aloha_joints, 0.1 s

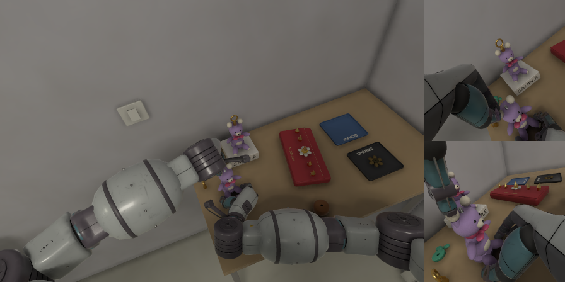R joints 71 -8 -91 94 -7 -108 152, 565 352 18, 55 45 -71, 64 -77 1, 42, tips 23 16 153, 21 101 155, 8 54 93. L joints 81 83 -67 132 47 -74 73, 581 393 156, 1 0 -100, -95 -32 0, 0, tips 21 -47 154, 25 -63 155, 9 -54 88. Torso joints 485. Base. Camera 128 224 872, 61 22 -76, 15 -98 -16
[1.422, 1.447, -1.163, 2.299, 0.822, -1.284, 1.279, 0.00, 0.021, -0.047, 0.154, 0.025, -0.063, 0.155, 0.009, -0.054, 0.088, 1.234, -0.144, -1.593, 1.637, -0.130, -1.884, 2.660, 0.35, 0.023, 0.016, 0.153, 0.021, 0.101, 0.155, 0.008, 0.054, 0.093, 0.485, 0.000, 0.000, 0.000]

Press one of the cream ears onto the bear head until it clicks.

[1.407, 1.440, -1.171, 2.292, 0.805, -1.274, 1.288, 0.00, 0.022, -0.055, 0.151, 0.026, -0.060, 0.153, 0.009, -0.054, 0.089, 1.234, -0.144, -1.592, 1.632, -0.127, -1.881, 2.659, 0.20, 0.023, 0.035, 0.151, 0.024, 0.082, 0.152, 0.009, 0.054, 0.089, 0.484, 0.000, 0.000, 0.000]
